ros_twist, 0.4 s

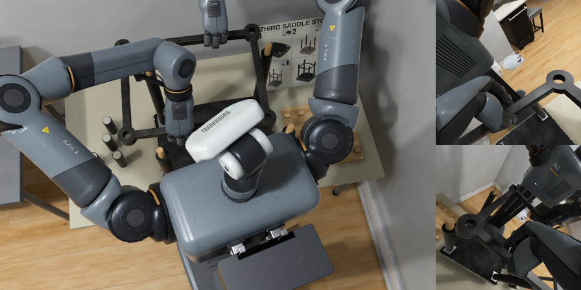R 528 -139 589, 17 3 -98, -96 23 -16, 14, tips 17 31 123, 25 62 124, 6 62 124, -14 61 121. L 301 67 581, 18 3 -98, 96 -24 16, 14, tips 17 -30 124, 25 -60 125, 6 -61 124, -14 -61 121. Base. Camera -111 105 1550, 32 -12 -94, -37 -93 0

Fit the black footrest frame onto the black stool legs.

right_twist: {linear: {x: -0.050, y: -0.107, z: -0.034}, angular: {x: 0.04, y: 0.03, z: 0.12}}
right_gripper: {position: 0.000}
right_thumb: {thumb_x: 0.000, thumb_y: 0.000, thumb_z: 0.000}
right_index: {index_x: 0.000, index_y: 0.000, index_z: 0.000}
right_middle: {middle_x: 0.000, middle_y: 0.000, middle_z: 0.000}
right_ring: {ring_x: 0.000, ring_y: 0.000, ring_z: 0.000}
left_twist: {linear: {x: -0.075, y: -0.134, z: -0.015}, angular: {x: 0.05, y: 0.03, z: 0.13}}
left_gripper: {position: 0.001}
left_thumb: {thumb_x: 0.002, thumb_y: 0.001, thumb_z: 0.000}
left_index: {index_x: 0.000, index_y: 0.000, index_z: 0.000}
left_middle: {middle_x: 0.000, middle_y: -0.002, middle_z: 0.003}
left_ring: {ring_x: 0.000, ring_y: -0.002, ring_z: -0.001}
cmd_vel: {linear: {x: 0.000, y: 0.000}, angular: {z: 0.000}}
